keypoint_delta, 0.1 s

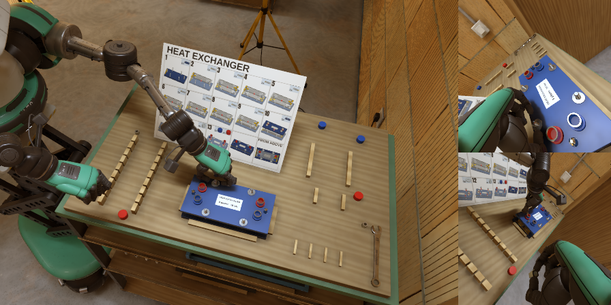R -303 740 410, 0 100 0, 100 0 0, 2, tips 17 34 106, 18 57 108, 7 45 63, -10 43 56, -22 42 51. L -9 828 499, -2 100 0, -97 -2 26, 18, tips 17 -23 108, 17 -70 108, 7 -43 69, -10 -41 60, -22 -40 55. Base. Camera 907, 3 81 59, 100 -4 0

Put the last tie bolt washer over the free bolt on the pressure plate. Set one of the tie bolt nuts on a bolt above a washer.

R500500501505500499496500499t500504498i501493495m500500500r500500500l500500500 L487470496504501498495501502t500497499i500502499m500500503r500501505l500500502 B500500500
